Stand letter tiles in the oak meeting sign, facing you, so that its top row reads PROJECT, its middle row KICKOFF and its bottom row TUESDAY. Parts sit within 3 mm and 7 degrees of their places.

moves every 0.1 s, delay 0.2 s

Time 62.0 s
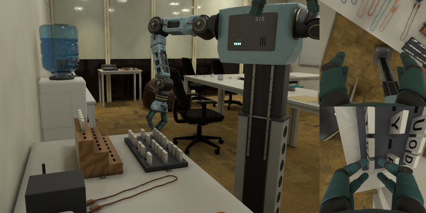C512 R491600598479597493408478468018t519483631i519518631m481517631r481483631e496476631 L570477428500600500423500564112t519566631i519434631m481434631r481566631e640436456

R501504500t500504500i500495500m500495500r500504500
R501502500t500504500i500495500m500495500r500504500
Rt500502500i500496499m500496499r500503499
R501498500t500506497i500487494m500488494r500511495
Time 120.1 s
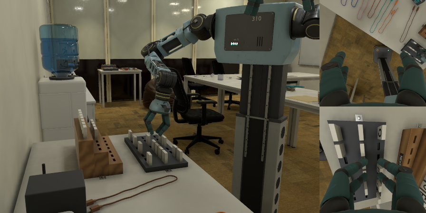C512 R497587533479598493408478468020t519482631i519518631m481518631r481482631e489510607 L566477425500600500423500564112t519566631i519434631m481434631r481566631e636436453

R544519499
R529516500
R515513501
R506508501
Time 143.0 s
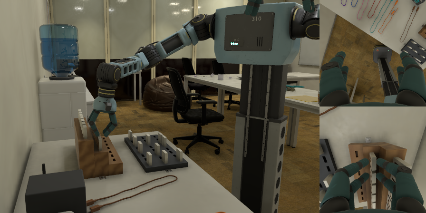C512 R443575504484599496407484468016t519484630i519516630m481517631r481484631e484510577 L566477425500600500423500564112t519566631i519434631m481434631r481566631e636436453

R530502549r500499500
R533508555499500501500
R536512559
R538515561500500501500m500500501
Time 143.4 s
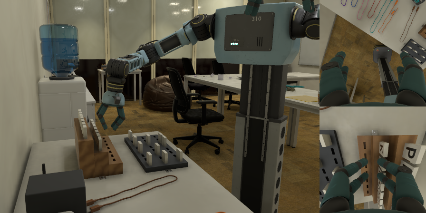C512 R451574517483598495407482468019t519482631i519517631m481518631r481482631e484507595 L566477425500600500423500564112t519566631i519434631m481434631r481566631e636436453

R539517563
R539519563500500501500
R539521563
R539522562500500501500
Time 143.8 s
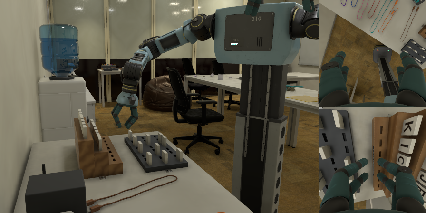C512 R462579536481598494407480468019t519482631i519517631m481518631r481482631e486498613 L566477425500600500423500564112t519566631i519434631m481434631r481566631e636436453

R538522560
R535522556499499500500
R532522551499499500500
R527521543
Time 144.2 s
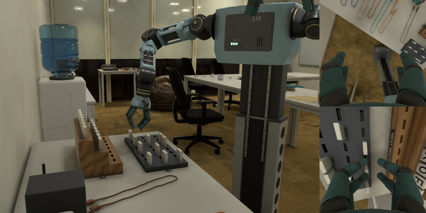C512 R474586556479598494408478468019t519482631i519517631m481518631r481482631e489486622 L566477425500600500423500564112t519566631i519434631m481434631r481566631e636436453

R523519535500500500500
R516516523
R509512512
R504508505
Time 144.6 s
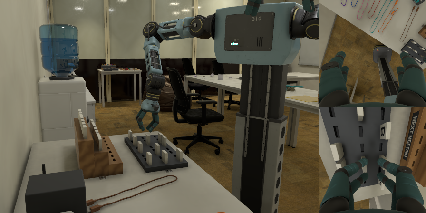C512 R482593569479597492408477468019t519482631i519517631m481518631r481482631e490482624 L566477425500600500423500564112t519566631i519434631m481434631r481566631e636436453

hold
hold
hold
hold
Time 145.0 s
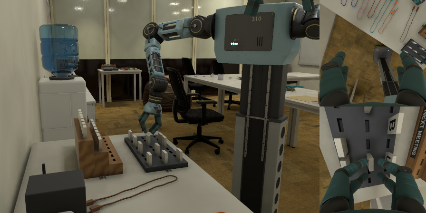C512 R483595571479597493408478468019t519482631i519517631m481518631r481482631e490483624 L566477425500600500423500564112t519566631i519434631m481434631r481566631e636436453

R501505500
R501511500
R501515501
R501514501t500505500i500495500m500494500r500505500
R501511501
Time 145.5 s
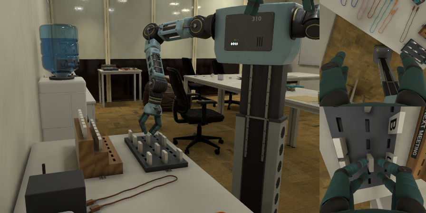C512 R483598571479597493408478468019t519482631i519517631m481518631r481482631e490486624 L566477425500600500423500564112t519566631i519434631m481434631r481566631e636436453

R501507500t500505500i500495500m500494499
R501504500t500505500i500495500m500494499r500505500
Rt500502499i500496499m500495498r500503499
Rt500507497i500488495m500487495r500511496
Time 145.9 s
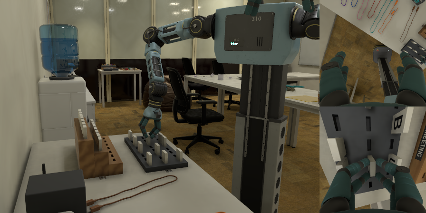C512 R483601571479597493408478468010t519487631i519514631m481513631r481486631e490488623 L566477425500600500423500564112t519566631i519434631m481434631r481566631e636436453

R501499500t500512494i500480490m500479490r500519491
R501490500t500514493i500478488m500477488r500521489
R500479501t500513494m500479489r500521489
R496466501i500479489
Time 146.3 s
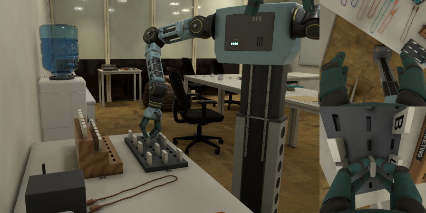C512 R483601571479598493408478468007t519489630i519512631m481511631r481488631e490488623 L566477425500600500423500564112t519566631i519434631m481434631r481566631e636436453

R490457502
R477454502
R463456503500500499500
R448465503501500498500
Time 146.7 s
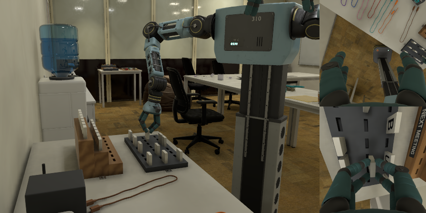C512 R480589571479597493408478468006t519489630i519512630m481510631r481488631e490476624 L566477425500600500423500564112t519566631i519434631m481434631r481566631e636436453

R436477502
R430491500500500498500
R427502499500500498500
R428512499
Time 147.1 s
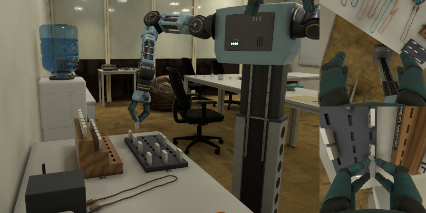C512 R465580572481598494408480468006t519489630i519512630m481510631r481488631e490470624 L566477425500600500423500564112t519566631i519434631m481434631r481566631e636436453

R431518499501500499500
R442521499501500499500
R454521499
R472518499e497534484
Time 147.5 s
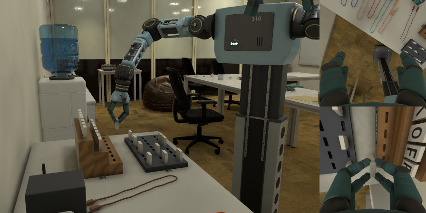C512 R439585572483598494407482468006t519489630i519511630m481510631r481488631e488485622 L566477425500600500423500564112t519566631i519434631m481434631r481566631e636436453

R487514500
R497509500
hold
hold
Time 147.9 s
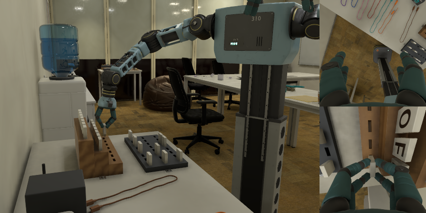C512 R431590571484599494407483468006t519489630i519511630m481510631r481488631e488493618 L566477425500600500423500564112t519566631i519434631m481434631r481566631e636436453

hold
hold
R501500501500499500500
R501501501500498500500
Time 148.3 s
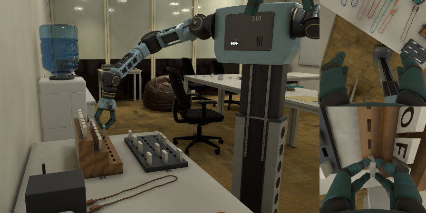C512 R431591571483598495407483467006t519489630i519511630m481510631r481488631e488494618 L566477425500600500423500564112t519566631i519434631m481434631r481566631e636436453

R501502501
R501503501
R502505500
R502506500
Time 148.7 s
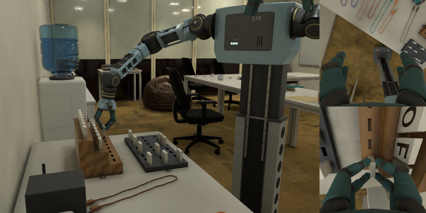C512 R431591572484598494408483466006t519489630i519511630m481510631r481488631e488494617 L566477425500600500423500564112t519566631i519434631m481434631r481566631e636436453

R502507500
R501508500
hold
hold
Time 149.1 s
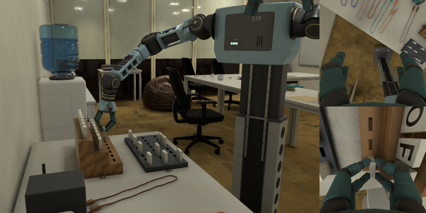C512 R431594572484598494408483466006t519489630i519511630m481510631r481488631e488496617 L566477425500600500423500564112t519566631i519434631m481434631r481566631e636436453

hold
hold
R502499501t500509496i500484493m500484493r500517492
Rt500503499i500494498m500495498r500506498
R503499501t500499500i500501500m500501500r500499500
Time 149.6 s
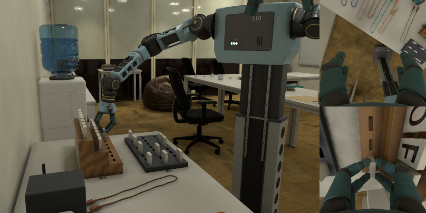C512 R431595571484598494408483466007t519489630i519511630m481510631r481488631e488497616 L566477425500600500423500564112t519566631i519434631m481434631r481566631e636436453

R503497501t500497500i500503500m500503500r500497500
R503488501t500496500i500504500m500504500r500496500
R503480500
R507476497m500504500
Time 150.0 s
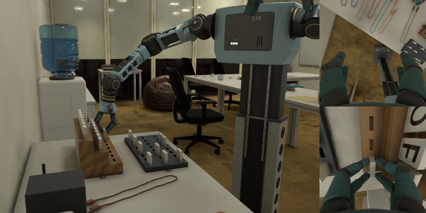C512 R432594572484598494408483466013t519485630i519514631m481514631r481485631e488496617 L566477425500600500423500564112t519566631i519434631m481434631r481566631e636436453

R514478493t500499500i500502500
R525483487t500499500
R536487482500500501500r500499500
R547492477t500499500i500501500m500501500
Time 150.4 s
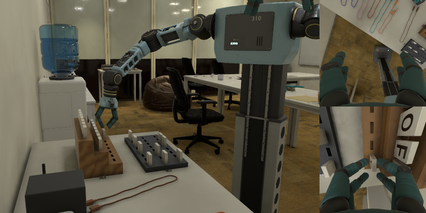C512 R435587570483598494408482466018t519483631i519517631m481517631r481483631e488490619 L566477425500600500423500564112t519566631i519434631m481434631r481566631e636436453

R555496472499501501500
R561499469499501501500
R565501467
R567504466499501501500
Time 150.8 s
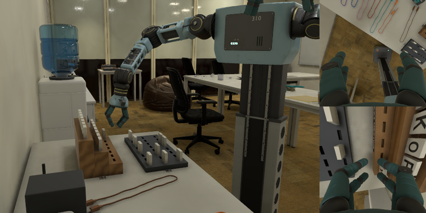C512 R451586562482598494408481467019t519482631i519518631m481518631r481482631e488487621 L566477425500600500423500564112t519566631i519434631m481434631r481566631e636436453

R567506465
R566507466499501501500
R563508467499500501500
R559510470499500502500
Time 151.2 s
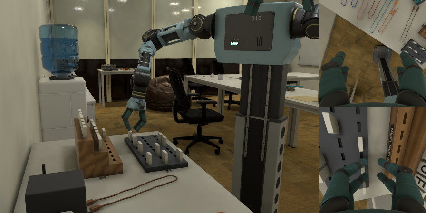C512 R474588549480598494408479468019t519482631i519518631m481518631r481482631e489494619 L566477425500600500423500564112t519566631i519434631m481434631r481566631e636436453

R553512473
R544513478499501501500e508535483
R535514482
R522513489
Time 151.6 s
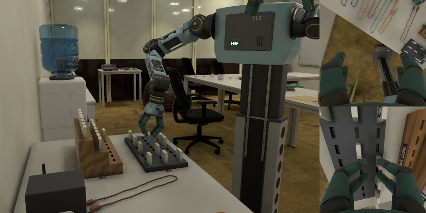C512 R489591541479597493408478468019t519482631i519518631m481518631r481482631e491507614 L566477425500600500423500564112t519566631i519434631m481434631r481566631e636436453

R512511495
R505507499
hold
hold
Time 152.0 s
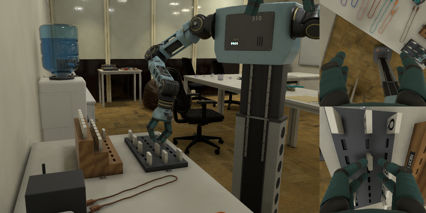C512 R495595538479597493408477468019t519482631i519518631m481518631r481482631e493512612 L566477425500600500423500564112t519566631i519434631m481434631r481566631e636436453

hold
hold
R501506500
R500511500
R501515500
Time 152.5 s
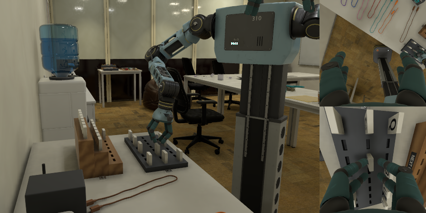C512 R495596538479597493408478468019t519482631i519518631m481518631r481482631e493512612 L566477425500600500423500564112t519566631i519434631m481434631r481566631e636436453

R500514501t500504500i500496500m500495500r500505500
R501511501
R501507501t500504500i500496500m500495500r500505500
R501504501t500504500i500496500m500495500r500505500
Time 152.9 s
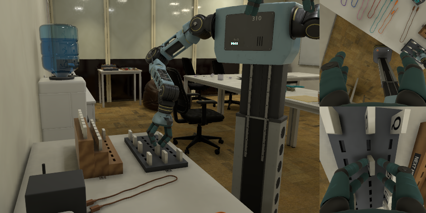C512 R495600538479597493408478468014t519485631i519515631m481515631r481485631e494515611 L566477425500600500423500564112t519566631i519434631m481434631r481566631e636436453

Rt500504500i500496500m500495500r500505500
Rt500501500i500497499m500496499r500504499
R500499500t500506497i500488495m500487494r500512495
R500491500t500511494i500480490m500479489r500519490
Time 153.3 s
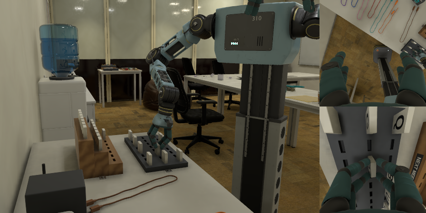C512 R495601538479597493408478468010t519488631i519513631m481513632r481488632e494515610 L566477425500600500423500564112t519566631i519434631m481434631r481566631e636436453

R499480501t500513494i500478489m500477488r500522488
R496469503i500480490
R491462506t500512495r500521489
R480460511
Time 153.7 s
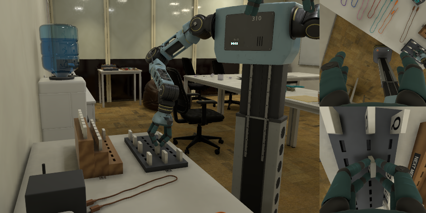C512 R494595539479597493408478468007t519489630i519512630m481512631r481489631e493512612 L566477425500600500423500564112t519566631i519434631m481434631r481566631e636436453

R468461517501500499500
R454466522
R443473525501500498500
R436483525
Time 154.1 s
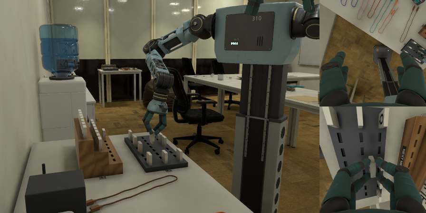C512 R485584543480598493408478468007t519489630i519512630m481512631r481489631e489500617 L566477425500600500423500564112t519566631i519434631m481434631r481566631e636436453

R432492525
R430501524500500499500
R430508523500500499500
R431513522500500499500
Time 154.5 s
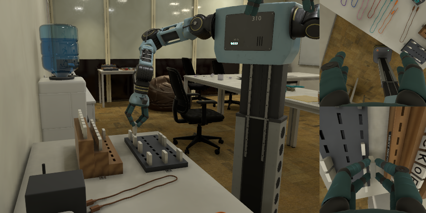C512 R464581551482598494407481468007t519489630i519512630m481511631r481489631e488489620 L566477425500600500423500564112t519566631i519434631m481434631r481566631e636436453

R435516522501500499500
R444517520
R455517517
R472515511500500500500
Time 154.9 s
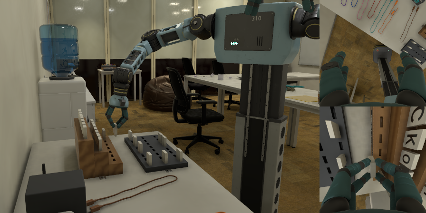C512 R442586558484598494407483468007t519489630i519512630m481511631r481489631e487494617 L566477425500600500423500564112t519566631i519434631m481434631r481566631e636436453

R487513506
hold
hold
hold
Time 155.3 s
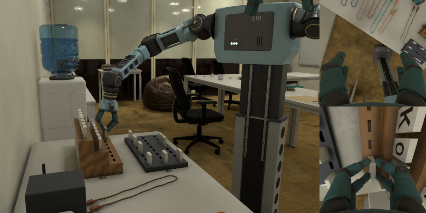C512 R435590561484599494407483468007t519489630i519512630m481511631r481489631e487498615 L566477425500600500423500564112t519566631i519434631m481434631r481566631e636436453

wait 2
R501501500
R502502500500501501500
R502503500
R502503500
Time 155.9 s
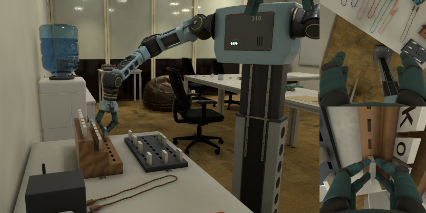C512 R435591561484599494407483468007t519489630i519512630m481511631r481489631e487499615 L566477425500600500423500564112t519566631i519434631m481434631r481566631e636436453

R501504500
R501505500
R501507501
R501508501
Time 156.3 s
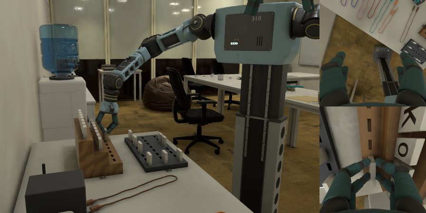C512 R435593560483598494407482469007t519489630i519512630m481511631r481489631e488500614 L566477425500600500423500564112t519566631i519434631m481434631r481566631e636436453

hold
hold
R501500500
hold
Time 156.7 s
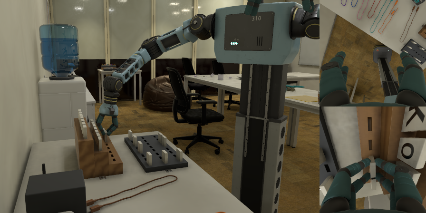C512 R435595561483598494407482468007t519489630i519511630m481511631r481489631e488501613 L566477425500600500423500564112t519566631i519434631m481434631r481566631e636436453

hold
R502499500t500509496i500485493m500483492r500516492
Rt500503499i500495498m500494498r500506498
R503499501t500499500i500501500m500501500r500499500
R503497501t500497500i500503500m500503500r500497500
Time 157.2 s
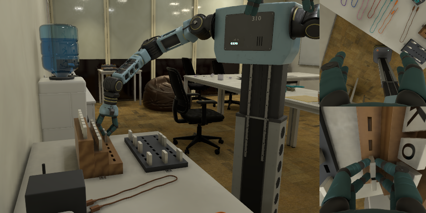C512 R435595560483598494407482469007t519488630i519512630m481512631r481488631e488501613 L566477425500600500423500564112t519566631i519434631m481434631r481566631e636436453

R502488501t500496500i500504500m500504500r500497500
R502480501
R506475505t500499500m500503500r500497500
R511477511t500499500
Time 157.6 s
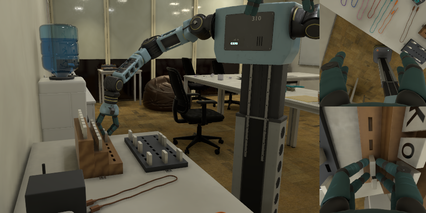C512 R435592561483598494407482469015t519484630i519515630m481515631r481485631e488499615 L566477425500600500423500564112t519566631i519434631m481434631r481566631e636436453

R520483520500500501500i500501501m500502500r500498500
R528490529t500498501i500502501
R535497537499500502500r500499500
R540503541i500501500
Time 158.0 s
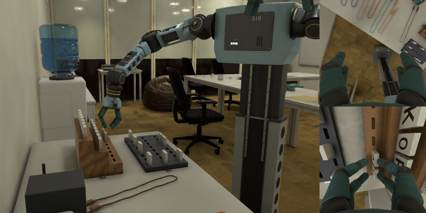C512 R441586567481598494407481469019t519483631i519517631m481518631r481483631e488489620 L566477425500600500423500564112t519566631i519434631m481434631r481566631e636436453

R542509543499499501500
R542514543499499501500
R538517539
R533519532
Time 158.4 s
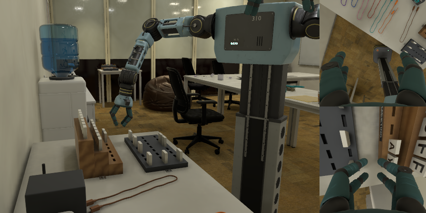C512 R452589579479598493408478468020t519482631i519518631m481518631r481482631e489475624 L566477425500600500423500564112t519566631i519434631m481434631r481566631e636436453

R523517521500500500500
R513513512
R506508505
hold
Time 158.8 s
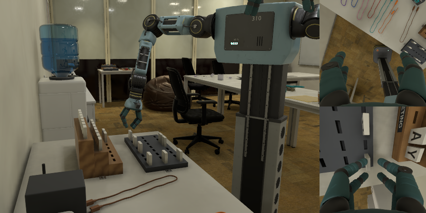C512 R460594587479597493408478468020t519482631i519518631m481518631r481482631e490474624 L566477425500600500423500564112t519566631i519434631m481434631r481566631e636436453

hold
hold
hold
R502505500
R502511500500501500500
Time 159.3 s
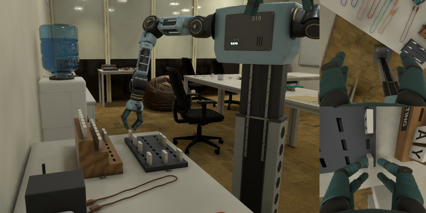C512 R461595588479597493408478468020t519482631i519518631m481518631r481482631e490475624 L566477425500600500423500564112t519566631i519434631m481434631r481566631e636436453

R502515500
R501514500t500505500i500495500m500495500r500506500
R501511500
R501507500t500506500i500495500m500495500r500506500
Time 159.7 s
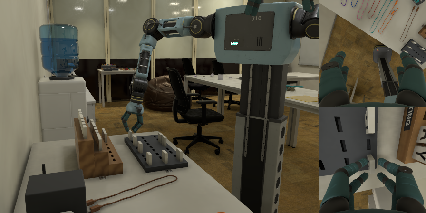C512 R461600588479598493408478469018t519483631i519517631m481517631r481483631e490479624 L566477425500600500423500564112t519566631i519434631m481434631r481566631e636436453

Rt500506500i500495500m500495500r500506500
R501502500t500501499i500499499m500498499r500502499
R501501500t500505497i500490496m500490496r500509496
R501499500t500510495i500481491m500481491r500517491
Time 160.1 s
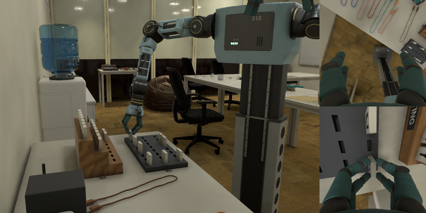C512 R461601588479598493408478469010t519488632i519514632m481514632r481488632e490481624 L566477425500600500423500564112t519566631i519434631m481434631r481566631e636436453

R501490500t500514493i500477488m500477488r500522488
R501480500t500513494i500478489r500521489
R499472496
R498470489
